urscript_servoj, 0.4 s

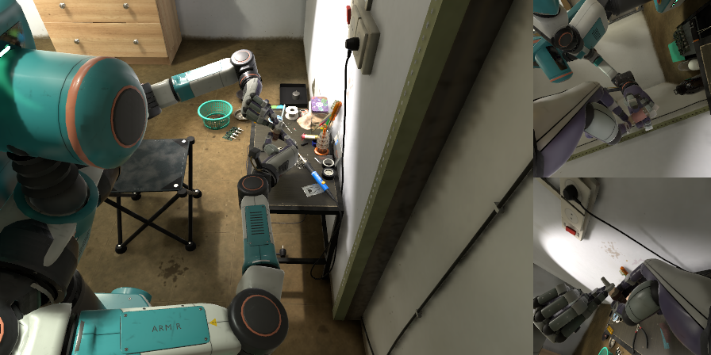R joints 92 -10 -97 85 156 29 4, 493 420 627, -26 96 -4, 96 26 -7, 12, tips 17 33 121, 23 62 123, 7 60 123, -8 28 65, -17 31 57. L joints 0 61 42 93 -36 92 28, 485 433 658, 78 -54 -32, 54 84 -10, 0, tips 15 -39 121, 17 -53 120, 6 -34 82, -8 -30 75, -18 -31 66. Torso joints 21. Camera 486 -317 1223, -2 70 -72, 100 2 0
servoj([1.5979, -0.1680, -1.6986, 1.4820, 2.7152, 0.5049, 0.0738]) # right
rq_move(221) # right
set_thumb([0.017, 0.033, 0.121]) # right
set_index([0.023, 0.062, 0.123]) # right
set_middle([0.007, 0.060, 0.123]) # right
set_ring([-0.008, 0.028, 0.065]) # right
set_little([-0.017, 0.031, 0.057]) # right
servoj([-0.0066, 1.0648, 0.7415, 1.6205, -0.6366, 1.5979, 0.4932]) # left
rq_move(255) # left
set_thumb([0.015, -0.039, 0.121]) # left
set_index([0.017, -0.053, 0.120]) # left
set_middle([0.006, -0.034, 0.082]) # left
set_ring([-0.008, -0.030, 0.075]) # left
set_little([-0.018, -0.031, 0.066]) # left
set_torso([0.021])

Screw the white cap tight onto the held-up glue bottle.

servoj([1.6003, -0.1722, -1.7013, 1.4818, 2.7168, 0.5049, 0.0713]) # right
rq_move(255) # right
set_thumb([0.015, 0.051, 0.114]) # right
set_index([0.022, 0.050, 0.120]) # right
set_middle([0.006, 0.049, 0.118]) # right
set_ring([-0.008, 0.029, 0.063]) # right
set_little([-0.016, 0.031, 0.057]) # right
servoj([-0.0606, 0.9946, 0.8303, 1.7157, -0.6977, 1.5127, 0.5421]) # left
rq_move(209) # left
set_thumb([0.015, -0.023, 0.122]) # left
set_index([0.014, -0.078, 0.123]) # left
set_middle([0.006, -0.036, 0.087]) # left
set_ring([-0.008, -0.031, 0.078]) # left
set_little([-0.018, -0.033, 0.069]) # left
